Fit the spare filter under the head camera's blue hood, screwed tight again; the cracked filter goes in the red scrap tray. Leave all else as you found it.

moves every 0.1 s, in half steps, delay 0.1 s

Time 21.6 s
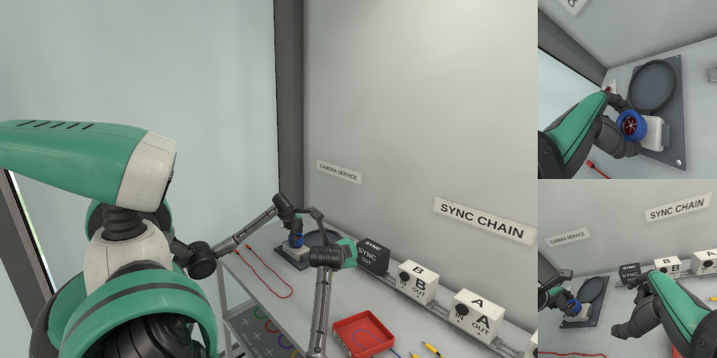C521 R538628429475564572594500533052t515501625i515592625m506543574r490540566l479539560e503641316 L519656494500600500458500409061t515492624i524416625m506416625r490457556l478458551e436644446

L501498498500606500500t500499500r500501504l501502503
L501498498498606499500r500502507l500502506
L500500500498608499500
L499500502499608497500t500499500r500499503l500500503
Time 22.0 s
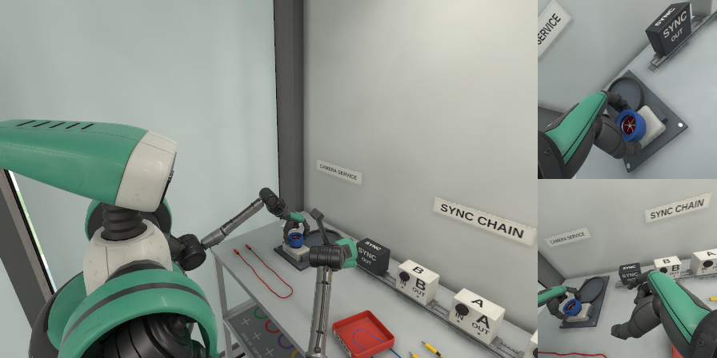C521 R538628429475564572594500533052t515501625i515592625m506543574r490540566l479539560e503641316 L519656494499600500406499465061t515492624i524416625m506416625r490459562l478461556e425642455

L502498501499606497500r500500502l501500502
L502498501498606499500
L502498501498608499500l500500502
L502500501498606499500r500501501l500500501
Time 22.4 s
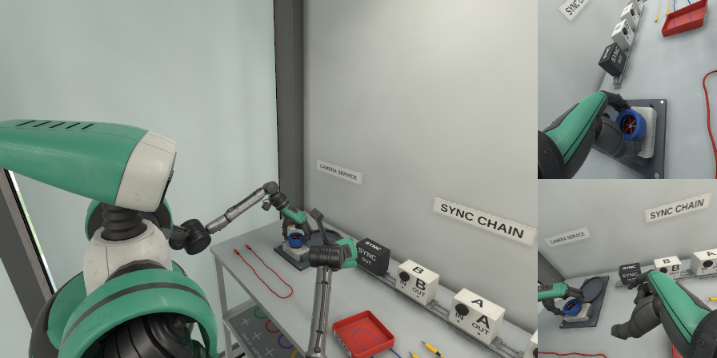C521 R538628429475564572594500533052t515501625i515592625m506543574r490540566l479539560e503641316 L519656494499600501409499542061t515491624i524416625m506416625r490459565l479461559e429633464

L501498498498596499500
L501498498498588499500r500500501
L500498500500566500500
L500498500500532500500
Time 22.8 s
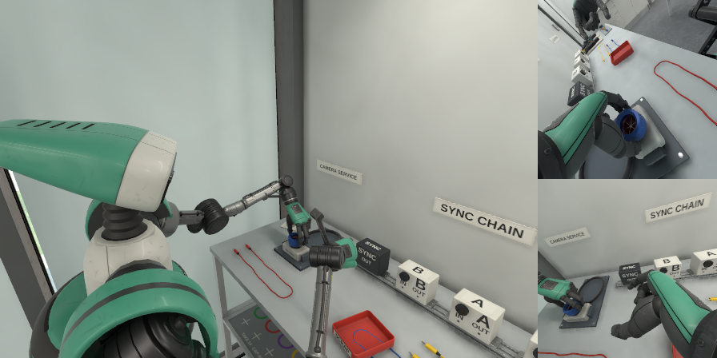C521 R538628429475564572594500533052t515501625i515592625m506543574r490540566l479539560e503641316 L519656494500600500457500590061t515491624i524416625m506416625r490460566l479461559e445616468

hold
hold
hold
L500498500500498500500t500495500i500506500m500505500
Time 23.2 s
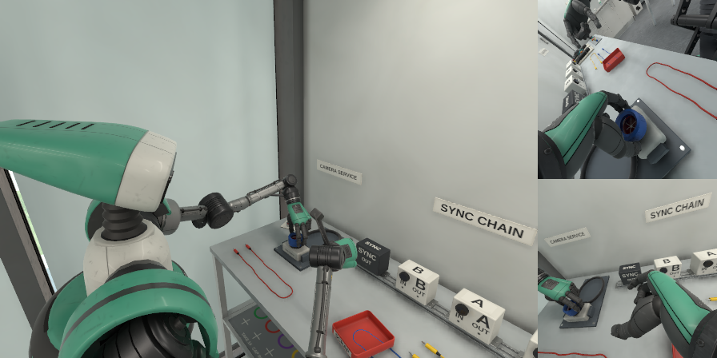C521 R538628429475564572594500533052t515501625i515592625m506543574r490540566l479539560e503641316 L519656494500600500464500593061t515491624i524416625m506416625r490460566l479461559e450610467

L500498500500496500500
Lt500495500m500505500
L498498499501490498500t501495500
L500500500502462501500t502480497i499510499m500508498r500500498l500500498
